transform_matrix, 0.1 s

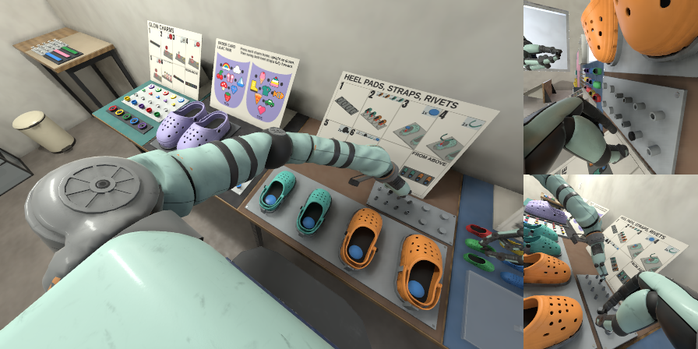R 456 -315 126, -14 37 -92, 74 66 15, 2, tips 13 30 105, 13 50 105, 6 37 56. L 578 -129 41, 59 -16 -79, 25 97 0, 11, tips 13 -23 105, 13 -56 105, 6 -37 62. Base. Camera 95 40 594, 43 35 -83, 57 -82 -5
right matrix: -0.663 0.736 -0.141 0.456 0.653 0.660 0.371 -0.315 0.366 0.154 -0.918 0.126; gripper: 0.002; thumb: 0.013 0.030 0.105; index: 0.013 0.050 0.105; middle: 0.006 0.037 0.056
left matrix: -0.769 0.253 0.588 0.578 0.199 0.968 -0.155 -0.129 -0.608 -0.002 -0.794 0.041; gripper: 0.011; thumb: 0.013 -0.023 0.105; index: 0.013 -0.056 0.105; middle: 0.006 -0.037 0.062
base: 0.000 0.000 0.000

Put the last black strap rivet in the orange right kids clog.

right matrix: -0.550 0.809 -0.206 0.434 0.690 0.580 0.434 -0.322 0.471 0.096 -0.877 0.127; gripper: 0.000; thumb: 0.013 0.035 0.103; index: 0.014 0.045 0.103
left matrix: -0.768 0.252 0.589 0.577 0.199 0.968 -0.155 -0.130 -0.609 -0.002 -0.793 0.041; thumb: 0.012 -0.022 0.104; middle: 0.005 -0.037 0.062
